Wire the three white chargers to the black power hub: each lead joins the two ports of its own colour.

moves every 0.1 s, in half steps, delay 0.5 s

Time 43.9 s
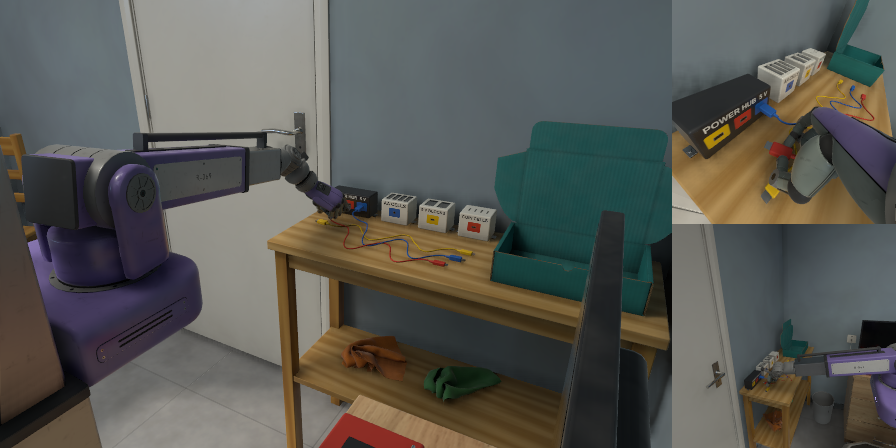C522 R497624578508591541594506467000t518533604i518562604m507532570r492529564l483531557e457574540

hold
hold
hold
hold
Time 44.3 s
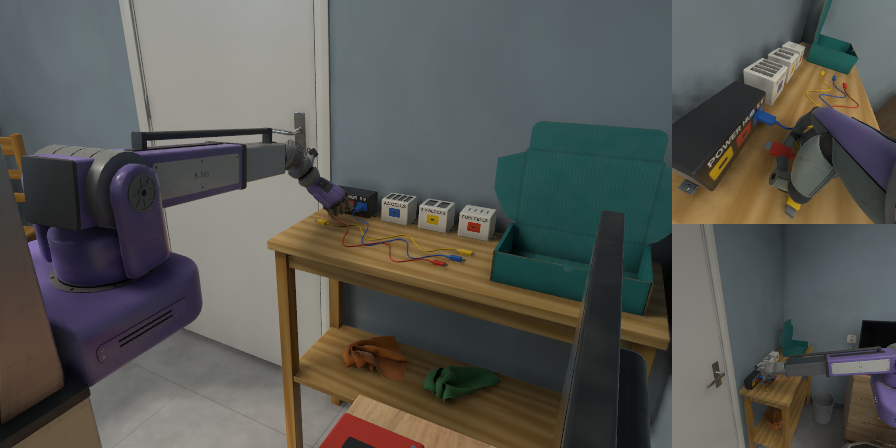C522 R501624582516591538584507447000t518533604i518562604m507532571r492529564l483531557e459574551

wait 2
R507498507
R513498516
R514498520500498500500
R511498517
R510498513
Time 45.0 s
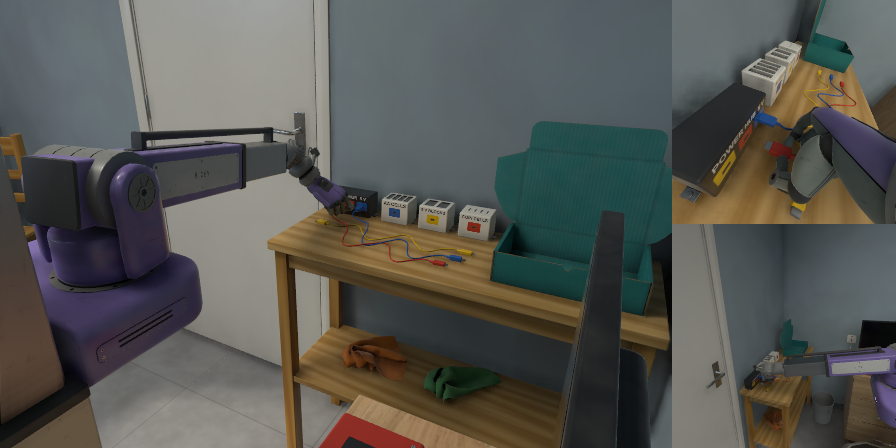C522 R501624582516591538584507447000t518533604i518562604m507532571r492529564l483531557e459574552

R508498508
R506498506
R504498504
R503496503
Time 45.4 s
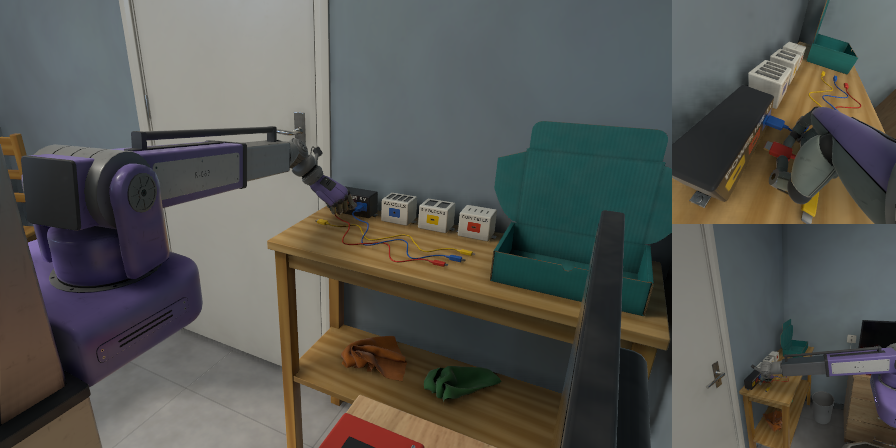C522 R504624586516591538585507447000t518533604i518562604m507532571r492529564l483531557e461574555

R503496503
R503498503
hold
R501498501
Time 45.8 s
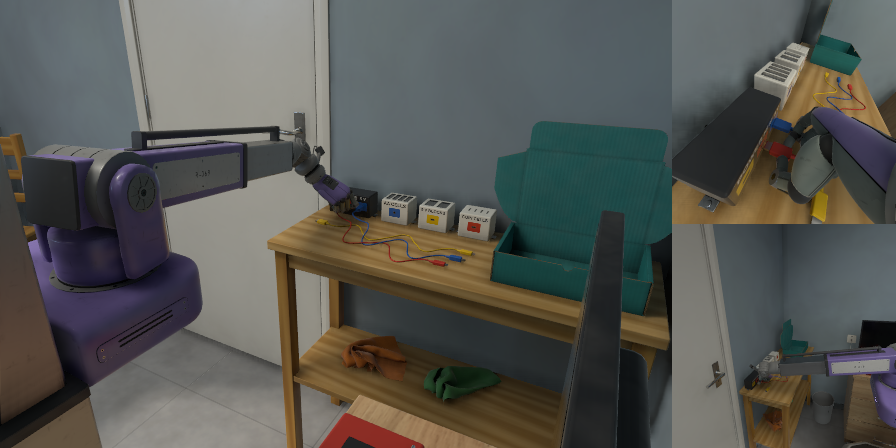C522 R505624588516591538585507447000t518533604i518562604m507532571r492529564l483531557e463574557

Rt500503498
Ri501495498m500501500
R501498499t500504497i501493497m500501499
Rt501505497
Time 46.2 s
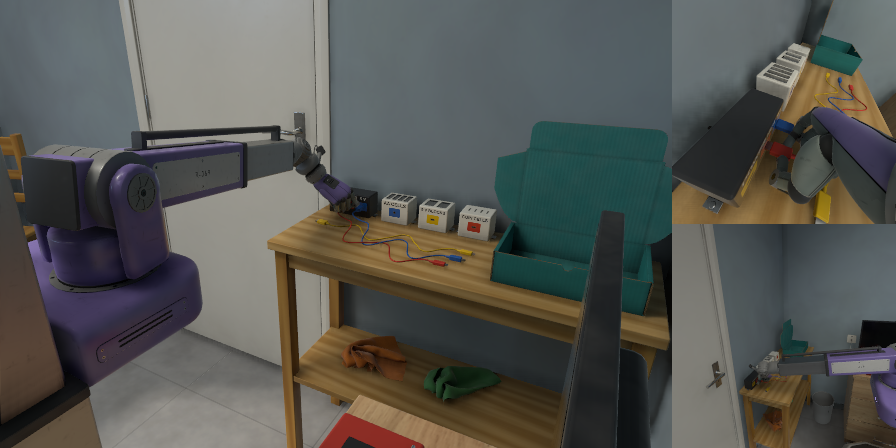C522 R505624589516591538585507447000t517533604i518562604m507532571r492529564l483531557e463574558

R503498500t502511493i503487492m500500501l501500502
R503500503501502501500t503519488i505480486
R503500506501504501500t503520487i504479485m500500501l501500501
R503498506501504501500t503522486i503479485m500500499
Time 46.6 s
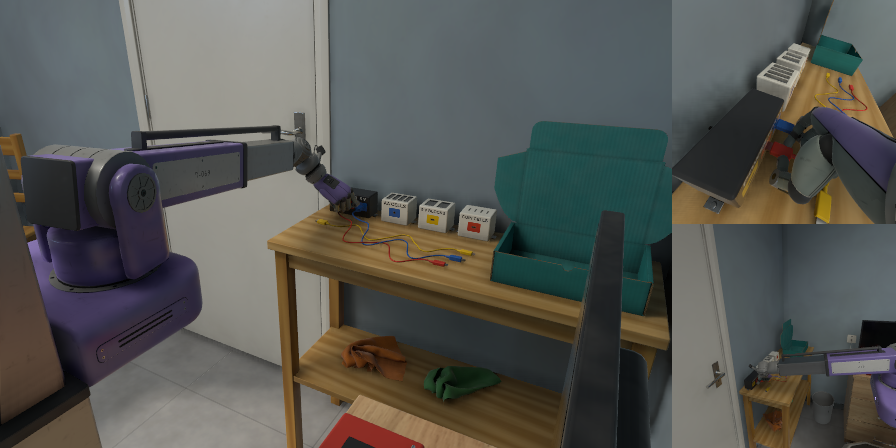C522 R505624589516591538585507447000t517533603i518562604m507533571r492529564l483531557e463574558

R504498504500502503500i504479486
R504500504500502503500l501500500
R504500507501502501500
hold
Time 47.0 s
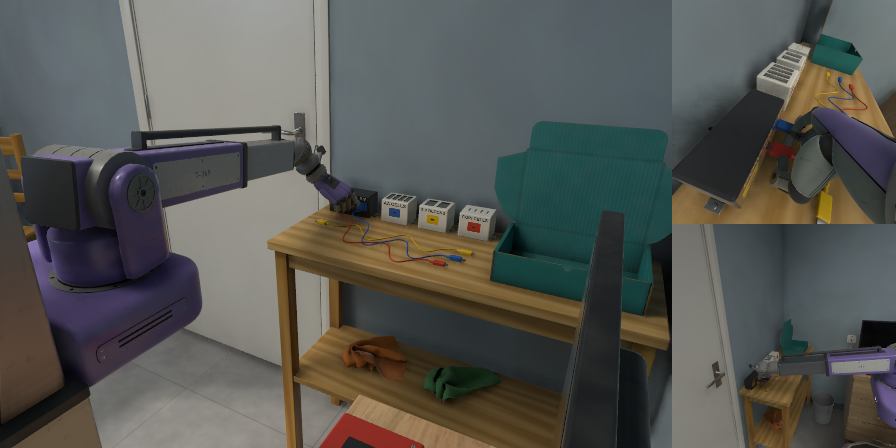C522 R505624589516591538584508446000t517534603i519560603m507533571r492529564l483531557e463574559

R506502508
hold
R506502508499500501500
R506500508
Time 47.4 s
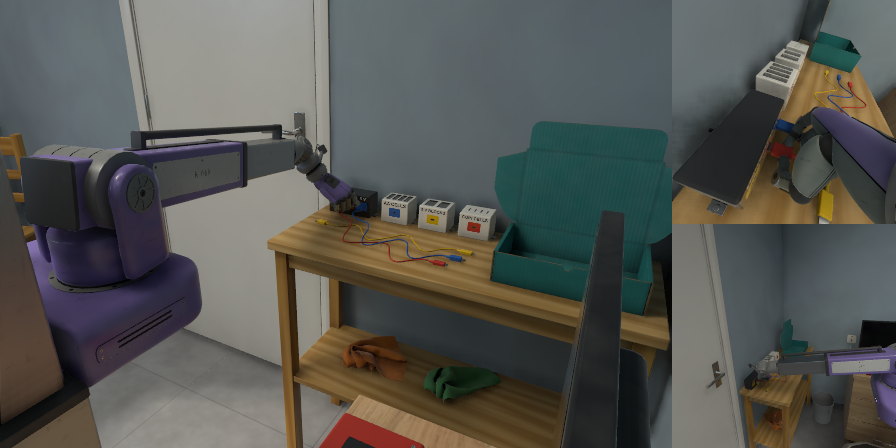C522 R505624590516591539583510445000t516535604i519561604m507533570r492529564l483530557e464574560

hold
R507502510
Rt506522485
R506502508
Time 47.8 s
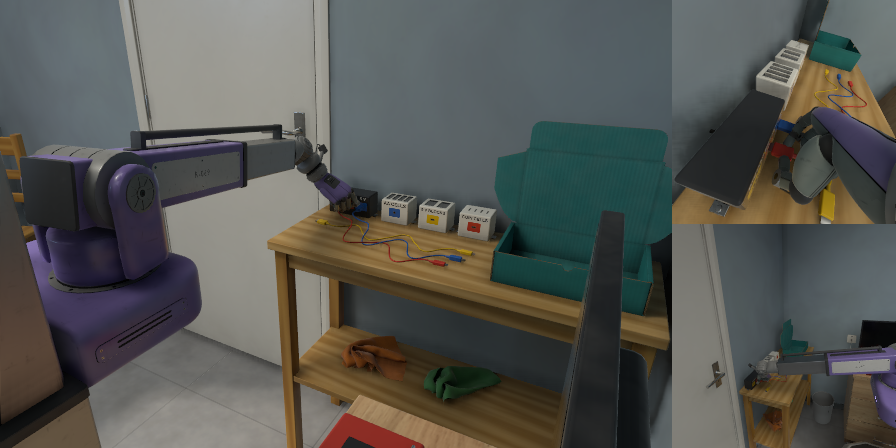C522 R505624590515591539582510444000t515535604i519561604m507533570r492529564l483530557e464574560

hold
hold
hold
hold
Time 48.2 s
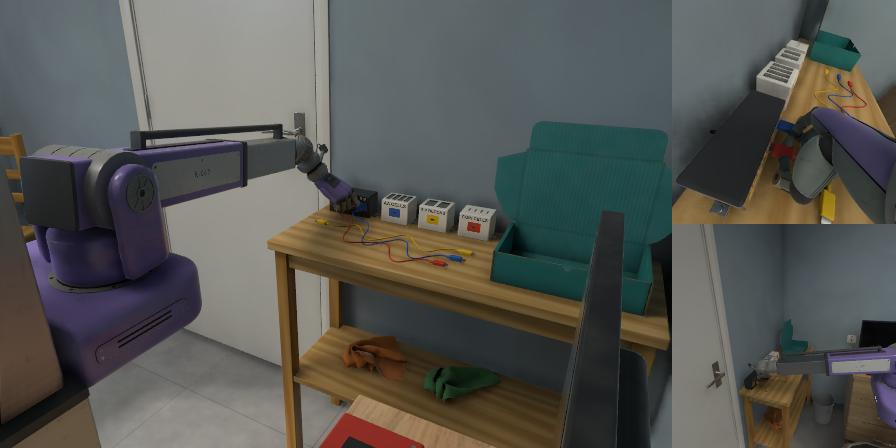C522 R506624590515591539582510444000t514535604i519561604m507533570r492529564l483530557e465573561

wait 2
R506502508504500499500
R506506508513500493500t507522485i504479486
R506508506517500489500
R506508506520498489500
R506506508510500493500
R506500508493500504500
R506496508477500514500t508522484
R507494510472500517500
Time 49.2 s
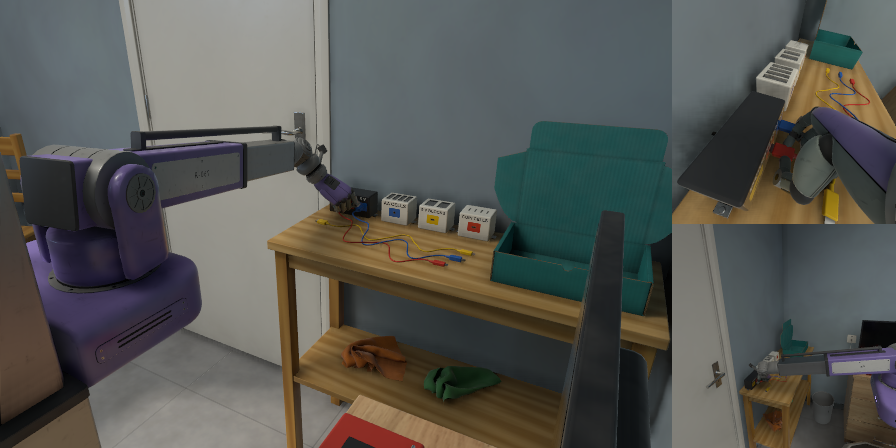C522 R506624590519587545583511445000t515535604i519561604m507533570r492529564l483530557e463576557

R507494510470500516500
R507494507470500516500
hold
R506500506504498499500
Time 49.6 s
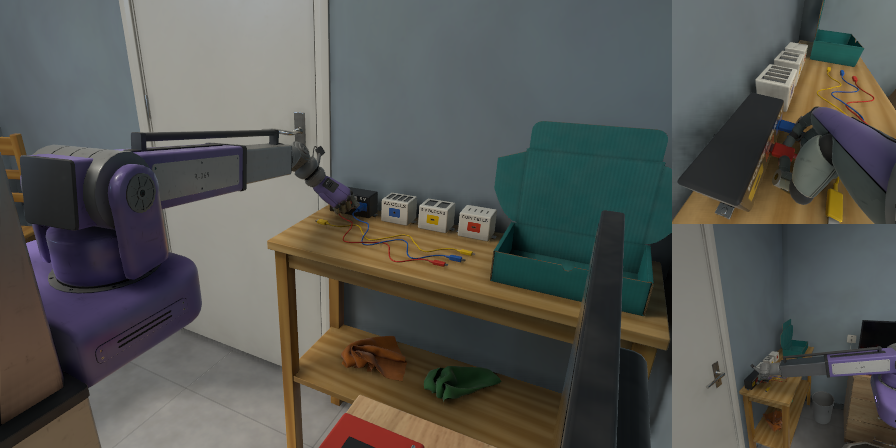C522 R506624590518588544583511445000t515535604i519561604m507533570r492529564l483530557e463575558

R504506504520498489500
R504508504527500484500
R504508504528500483500
R504508504528500483500
